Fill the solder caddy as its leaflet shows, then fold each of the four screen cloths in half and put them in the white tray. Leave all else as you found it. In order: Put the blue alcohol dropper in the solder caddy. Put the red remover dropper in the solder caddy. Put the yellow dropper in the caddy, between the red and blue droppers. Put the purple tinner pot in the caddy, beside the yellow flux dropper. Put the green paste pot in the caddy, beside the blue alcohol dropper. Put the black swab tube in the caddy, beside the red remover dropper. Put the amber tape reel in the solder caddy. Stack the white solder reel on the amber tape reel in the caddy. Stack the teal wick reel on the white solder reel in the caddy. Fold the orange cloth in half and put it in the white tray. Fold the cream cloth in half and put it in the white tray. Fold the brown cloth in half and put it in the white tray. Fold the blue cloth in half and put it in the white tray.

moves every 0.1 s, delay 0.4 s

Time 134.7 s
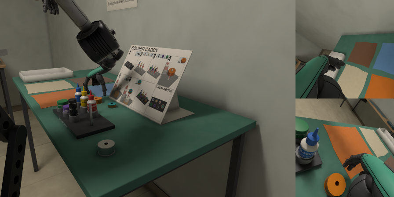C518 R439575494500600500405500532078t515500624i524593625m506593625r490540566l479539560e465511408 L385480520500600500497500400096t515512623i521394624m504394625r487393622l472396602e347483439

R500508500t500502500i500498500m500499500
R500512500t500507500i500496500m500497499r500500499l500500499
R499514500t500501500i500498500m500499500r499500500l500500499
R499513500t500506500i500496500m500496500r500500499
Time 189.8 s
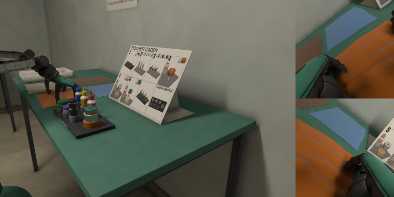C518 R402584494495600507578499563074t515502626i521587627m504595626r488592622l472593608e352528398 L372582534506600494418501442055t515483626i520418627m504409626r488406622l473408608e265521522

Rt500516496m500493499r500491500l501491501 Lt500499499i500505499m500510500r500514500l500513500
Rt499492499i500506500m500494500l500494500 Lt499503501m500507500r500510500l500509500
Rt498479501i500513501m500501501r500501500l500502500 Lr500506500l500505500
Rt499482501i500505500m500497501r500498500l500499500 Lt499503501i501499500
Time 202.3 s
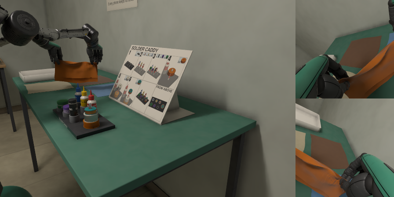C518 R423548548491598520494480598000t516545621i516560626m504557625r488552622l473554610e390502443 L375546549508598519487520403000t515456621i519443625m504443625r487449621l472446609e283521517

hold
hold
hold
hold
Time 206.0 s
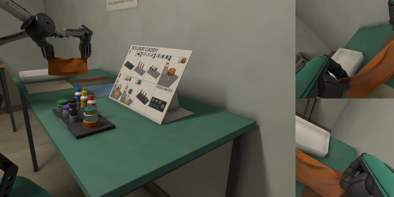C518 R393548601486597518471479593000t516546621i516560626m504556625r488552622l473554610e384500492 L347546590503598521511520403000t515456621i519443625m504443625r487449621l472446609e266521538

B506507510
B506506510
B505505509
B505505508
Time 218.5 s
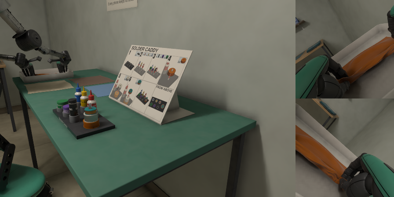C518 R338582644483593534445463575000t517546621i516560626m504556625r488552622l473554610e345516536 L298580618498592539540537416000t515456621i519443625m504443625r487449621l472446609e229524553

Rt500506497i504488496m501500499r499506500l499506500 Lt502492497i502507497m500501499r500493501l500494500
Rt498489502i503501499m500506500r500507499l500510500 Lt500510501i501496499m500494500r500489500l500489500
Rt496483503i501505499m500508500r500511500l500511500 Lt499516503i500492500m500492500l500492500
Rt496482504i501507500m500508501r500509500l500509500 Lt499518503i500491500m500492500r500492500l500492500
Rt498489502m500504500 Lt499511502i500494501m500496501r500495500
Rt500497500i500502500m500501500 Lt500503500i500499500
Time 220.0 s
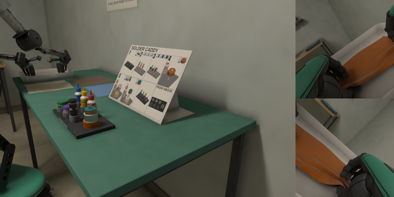C518 R338582643486594530444468576023t515528624i521565625m504566625r487566622l472568610e346515536 L299580617501594535541531414023t515472624i521435625m504435625r487434621l472432609e228524553

R504484495495500496500 L504484495495500496500
R503483496496500497500 L503484496496500498500
R502484496 L502484497498500499500
R501483498 L501483498499500499500
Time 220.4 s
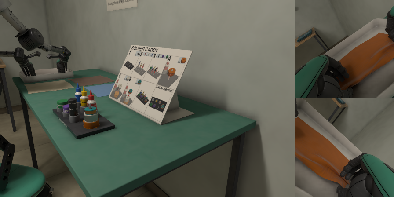C518 R341580640495599516441484579022t515528624i521565625m504566625r487566622l472568610e350514535 L301578614511597522543516411022t515472624i521435625m504435625r487434621l472432609e226525552

R501483499499500500500 L501483499499500499500
R500483500498500500500 L500483500499500500500e500498505
R500483500498499500500 L500483500499500501500
R500483500498499501500 L500483500498500501500
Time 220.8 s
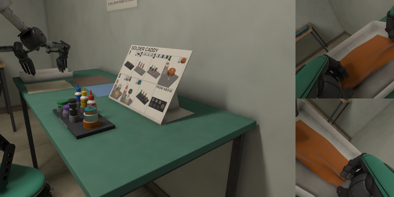C518 R342573638499599512441490580022t515529624i521565625m504566625r487566622l472568610e354513533 L302571613514597518544510411022t515472624i521435625m504435625r487434621l472432609e226525551

R500484500498500501500 L501484501498500502500
R501486500498500501500 L501485501
R501488500498500501500 L500488500499500502500
R500490500499500502500 L500490499499499502500
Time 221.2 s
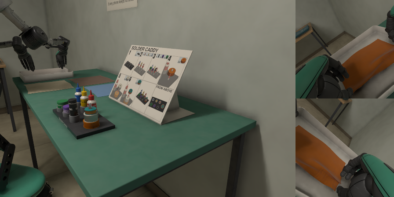C518 R342566638499600510440491580022t515529624i521565625m504566625r487566622l472568610e356512533 L302564612514598516544508410022t515472624i521435625m504435625r487434621l472432609e226524553

R500492500 L500492500
R500495499499500501500 L500495500499500501500
hold
R499499500 L500499500
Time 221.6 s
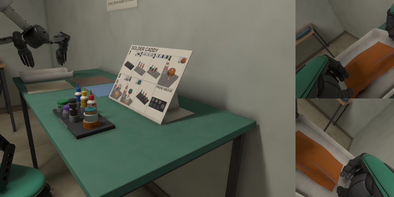C518 R342560638497600507441492580022t515529624i521565625m504566625r487566622l472568610e357510534 L302558612511598514543508410022t515472624i521435625m504435625r487434621l472432609e228524554

hold
hold
hold
R500502500 L500502500
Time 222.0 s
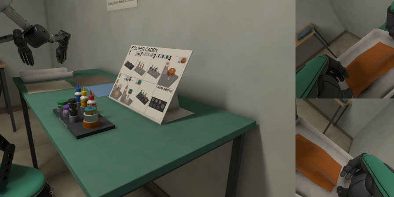C518 R342558638495600506441492580022t515529624i521565625m504566625r487566622l472568610e357510534 L302556612510599513544507410022t515472624i521435625m504435625r487434621l472432609e229524554

R500509500e502508500 L500509500e499509502
R500518500e502518500 L500518500e499518502
R500526499e500526500 L500525500e500525501
R500526500e499525500 L500526500e500524500
R500523500e500523501 L500522500e500522500
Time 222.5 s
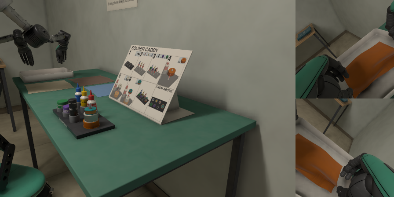C518 R342559638495600507441492580022t515529624i521565625m504566625r487566622l472568610e357511534 L302558612510599513544507410022t515472624i521435625m504435625r487434621l472432609e229524555

R500519500e501522501 L500519500e500521501
R500515500e502521500 L500516500e500521502
R500510500e504520500 L500511500e500521503
Re503512500 Le500512503
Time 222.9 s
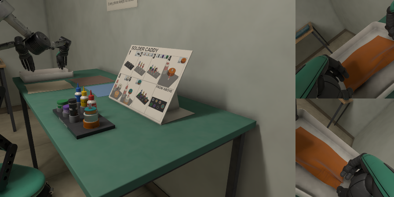C518 R342570638495600506441492580022t515529624i521565625m504566625r487566622l472568610e357519534 L302568612510599513544507410022t515472624i521435625m504435625r487434621l472432609e228532555

hold
hold
hold
hold
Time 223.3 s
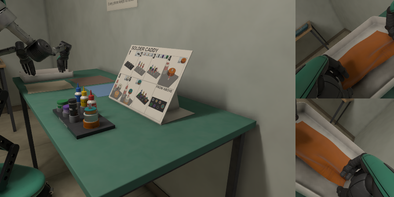C518 R342576638495600506441492580022t515529624i521565625m504566625r487566622l472568610e358528534 L302574612510599513544507410022t515472624i521435625m504435625r487434621l472432609e228541555

R499501501 L499500501
R499500502t500498500i500502500m500502500r500502500l500502500 L499500502t500502500i500498500m500498500r500498500l500498500
R497500504500499500500 L498500504501500500500
R495500505500499501500t500497500i500503500m500502500r500503500l500503500 L496500506t500502500i500497500m500497500r500498500l500497500
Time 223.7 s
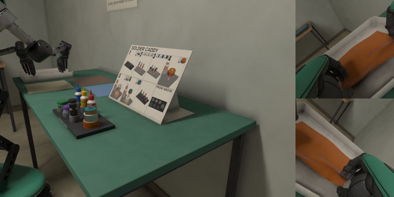C518 R342575638495600506441492580022t515529624i521565625m504566625r487566622l472568610e358529534 L302574612510599513544507410022t515472624i521435625m504435625r487434621l472432609e228542556

R492499507t500492500i500507500m500507500r500507500l501507500 L495499508501499500500t500507500i500493500m500493500r500493500l500493500
R491498509500499502500t500497500i500502500m500502500r500502500l501502500 L494498510501499499500t500502500i500498500m500498500r500498500l500498500
R490499510501499502500t500494500i500506500m500506500r500506500l500506500 L493499512502499499500t500506500i500494500m500494500r500494500l500494500
R489499511501499502500t501498500i500502500m500502500r500502500l500502500 L492499514t500502500i500498500m500498500r500498500l500498500
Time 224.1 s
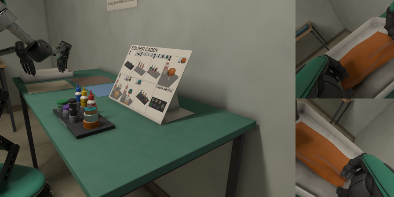C518 R341576639495600506440492580025t515527624i521567625m504567625r487567622l472570610e358529535 L302574614510599514544508410026t515474624i521433625m504433625r487432621l472431609e228542556

R489499512500499502500t501493500i500508500m500508500r500508500l500507500 L492500514502499500500t500507500i500493500m500493500r500493500l500493500
R489499512500499502500t500498500i500502500m500502500r500502500l500501500 L492500514502499500500t500502500i500499500m500499500r500499500l500499500
R488499512501499502500t500494500i500506500m500506500r500506500l500506499 L491500515502499500500t500506500i500494500m500494500r500494500l500494500
R488500513501499502500t500490500i500509500m500509500r500509500l500510499 L491500515502499500500t500510500i500490500m500490500r500490500l500490500
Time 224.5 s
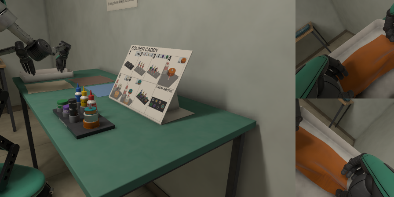C518 R337575643492599507439490579038t515520624i521573625m504573625r487574622l472576610e355528540 L299573619511598516545510411038t515479624i521427625m504427626r487426622l472424609e226542558

R487500514500499502500t500485500i500515500m500515500r500515500l500514498 L491500516503499499500t500515500i500485500m500485500r500485500l501487499
R486500514500499503500t500483500i500517500m500517500r500516500l500515497 L491500516t500517500i500483500m500483500r500484500l501487497
R487500513501499502500t500487500i500513500m500513500r500513500l500510497 L490501516502500500500t500514500i500487500m500487500r500487500l500490496
R489501512501499502500 L491501514502500500500
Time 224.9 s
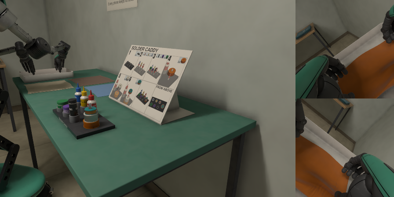C518 R332575648489599507438488578048t515516624i521578625m504578625r487579622l472581609e352526544 L295573625510598519546512412047t515484625i521422625m504422626r487422622l472419610e224541559

R492501509t500497500l500502499 L494501510502499500500
R495502506 L496503506
R497506503 L498507503
R498510501 L499510502
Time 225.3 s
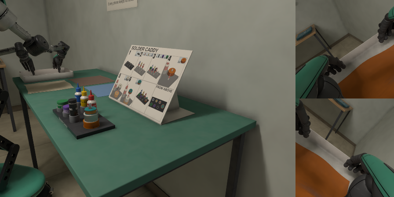C518 R326575654485599507438485577085t515497625i521598626m504597625r487597622l472598606e347523551 L292573632511597522546514413085t515503625i521403626m504403626r487403622l473404607e222541561

R499511501 L499511501
R500510501 L499510500
R500507500 L499507500
R500504500 L500505500
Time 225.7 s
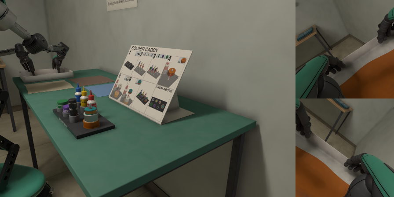C518 R324578656484599507437485576088t515495625i521599626m504598625r487599622l473597606e344521555 L290576635511597523547515413089t515505625i521401626m504402626r487401622l472403606e221541562

R500502500
hold
hold
hold
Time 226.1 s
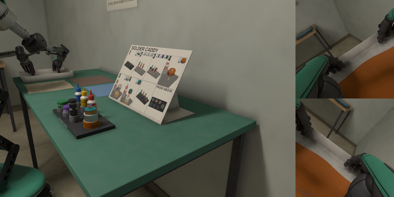C518 R324581657484599507438484577088t515495625i521599626m504598625r487599622l473597606e342520556 L290579635511597523547516413089t515505625i521401626m504402626r487401622l472403606e221541561

R500501500 L500501500
R500503500 L500502500
L500502499
Lt501500500
hold
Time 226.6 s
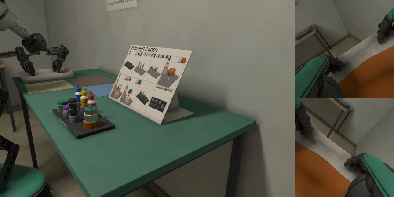C518 R324582657484599507438485577088t515495625i521599626m504598625r487599622l473597606e342520556 L290580635511597523547515413088t515505625i521401626m504402626r487401622l472403606e221541561

hold
R501501499 L500501500
L501500499t500500499
R502501497 L502500498
R503501496 L503500497
R503501496t500500499 L503500496
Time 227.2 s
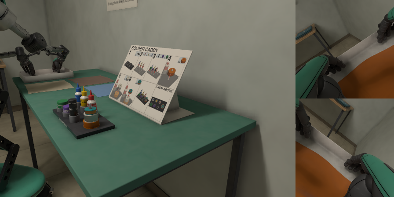C518 R324582657485599507437485577089t515495625i521599626m504598625r487599622l473597606e342520556 L290580635511597523547515413088t515504625i521401626m504402626r487401622l472403606e221541561

R503501496 L503500496t500501500e499500502
R503501495 L503500496e499499502
R503501496 L503500497t500501500
Rt500498500 L502500498
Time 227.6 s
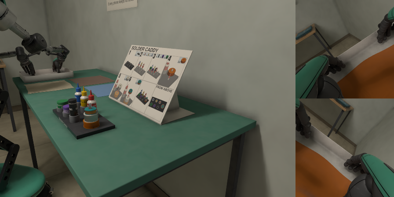C518 R325582656485599507437485577087t515496625i521599626m504598625r487599622l473597606e343521555 L291580634511597523547515413087t515504624i521401626m504402626r487401622l472403606e221541561

R501501499 Lt500501500
Rt500498500
hold
hold
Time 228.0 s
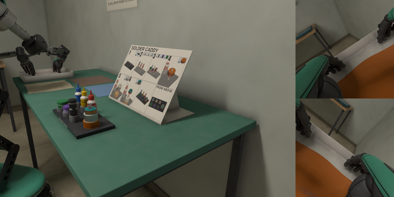C518 R326582654485599507437485577087t515496624i521598626m504598625r487599622l473597606e344522553 L292580632511597523547515413088t515505624i521402626m504402626r487401622l472403606e222541561

R501501498 L501500498
R503501496t500499500 L503500497
R504501495 L504500495
R505501494 L505500494t500500501
R506501492 L505500493
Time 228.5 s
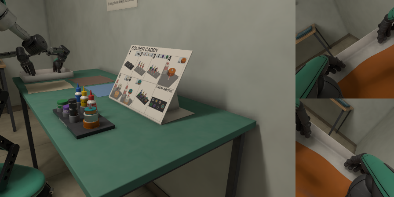C518 R326582654485599507437485577088t515495624i521599626m504598625r487599622l473597606e344523553 L292580632511597523547515413089t515505624i521402626m504402626r487401622l472403606e222541561

R506501492 L505500493
R505501493 L506500493
R505501493t501499500 L506500493
R504501494 L505501494
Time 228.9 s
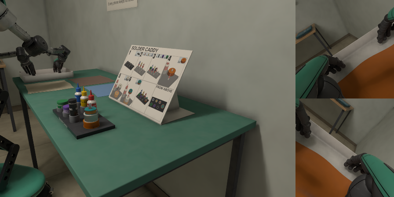C518 R328582652485599507438485577088t515495624i521599626m504598625r487599622l473597606e346524551 L294580630511597523547515413089t515506625i521402626m504402626r487401622l472403606e222541560

R504501495 L503500495t500500499
R503501496 L502500497
R502501497 L502500498
R501498499 L501497500t499501499
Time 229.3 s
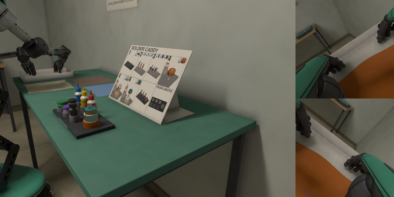C518 R330582649485599507438485577088t515495624i521599626m504598625r487599622l473597606e348526547 L296580626511597523547515413088t515505625i521402626m504402626r487401622l472403606e224542559

R499495500t500503501i500498500m500497500r500498500l500497501 L499494502t500498500i500502500m500502500r500502500l500503501
R496492505t500505500i500496500m500495500r500496500l500495502 L496492505t500494500i500504500m500504500r500504500l500505502
R493492509i500496500m500495500 L493492509t500493501i500504500r500504500
R489494514i500496500m500495500r500496500 L489494514t500495500i500504500m500504500r500505500
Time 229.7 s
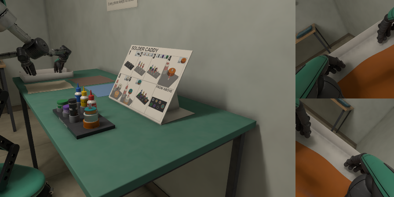C518 R331582648485599507438485577088t515495624i521599626m504598625r487599622l473597606e349527546 L297580625511597523547515413088t515504624i521402626m504402626r487401622l472403606e225542558

R487496517t499504500i500496500r500496500 L487497517t500497500i500504500m500504500r500504500
R485498518t500504500i500499500m500499500r500496500 L486499518t500496500i500501500m500500499
R486499518t500514501i500494501m500497500 L486501518t500486500i500506500m500503499
R489500515t500502500i500499500m500499500 L489502514t500498500i500501500m500501500r500501500
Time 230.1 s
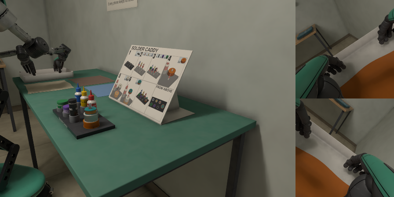C518 R329579651484599507438485577078t516500624i521594626m504593625r487595622l473590609e347525549 L294576629511597523547516413077t515498625i521406626m504406626r487406622l473410609e223541560

R492501511t500509500i500495500m500496500 L492501510t500504500i500501500
R495501507t500494499i500501499m500501500 L495501506
R498501504m500501500 L497501504m500501500
hold
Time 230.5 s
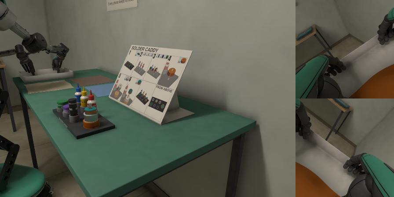C518 R323579658484599507437485576065t515509625i521589626m504590625r487591622l473590609e341519557 L289577636511597523547515413064t515489625i521411626m504409625r487409622l473410609e220541562

Ri500501500
hold
hold
R499502500 L500503500
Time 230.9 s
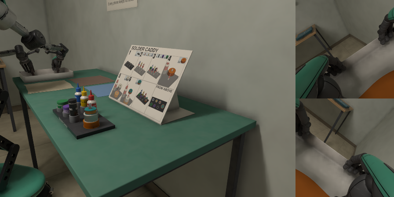C518 R321579660484599507438485577070t515505624i521589625m504590625r487591622l473590609e339516560 L287577638511597523547515413072t515496625i521410626m504410625r487409622l473410609e219540563

R499505500 L500506500m500499500
R499506501 L499507501
R499506501 L499507501
R499505501 L499505501
R500504500 L499504501m500498500
hold
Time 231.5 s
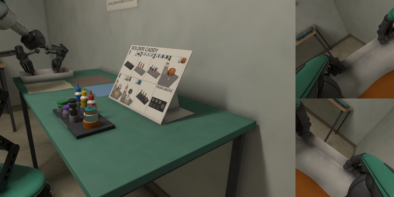C518 R321581660484599507438484577072t515504624i521590625m504590625r487591622l473590609e338515561 L287579638510597523547516413071t515497625i521410626m504411625r487410622l473410609e219541562

hold
R500503501
hold
Rt499500501 Lm500497500
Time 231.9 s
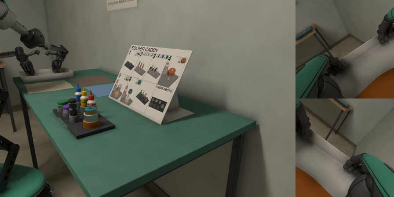C518 R321582661484599507438484577072t515503624i521590625m504590625r487591622l473590609e337514562 L287580639511597523547515413071t515497625i521410626m504411625r487410622l473410609e219541562

L500503500
R501502499 L500502500
R501502499 L500501500m499497500e498499503
R502502498 L501501499
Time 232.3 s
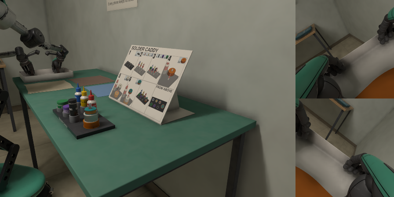C518 R321582661485599507437485577072t516503624i521590625m504590625r487591622l473590609e337514562 L287580639511597523547515413071t515497625i521410626m504411625r487410622l473410609e219541562

R503502496 L502501497t499501500
R504502494 L503501496t499501499
R504502494t499499499 L504501495m500501500
R504501494t499498499 L505501495
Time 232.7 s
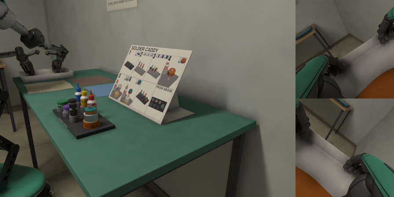C518 R321582661485599507438485577071t515504625i521590625m504590625r487591622l473590609e338515562 L287580638511597523547515413072t515496625i521410626m504409626r487410622l473410609e219540563

R504501494 L505500495t500502500m501502500
R504501495 L504500495t500502500
R503500495t500498500 L503499495
R503500496 L502499496
